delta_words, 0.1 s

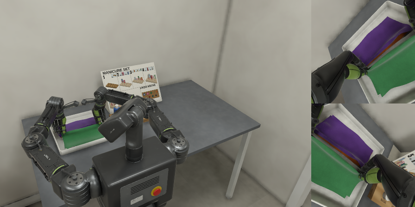R -308 908 1258, 19 95 -26, -55 32 77, 0, tips 15 40 125, 22 52 126, 5 53 126, -13 47 122, -28 49 109. L -490 907 1155, 14 95 -27, 41 -31 -86, 0, tips 15 -40 126, 22 -52 126, 3 -49 125, -12 -47 122, -27 -49 110. Base. Camera 967, 2 51 86, 100 -5 0

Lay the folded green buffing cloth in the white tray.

R left 2 away 3 tipaway 0t502524490i498485494m500492496r500500500l500500500 L left 3 down 1 away 7 tipaway 0t503475490i498515494m501505498r500500500l500499500 B500500500
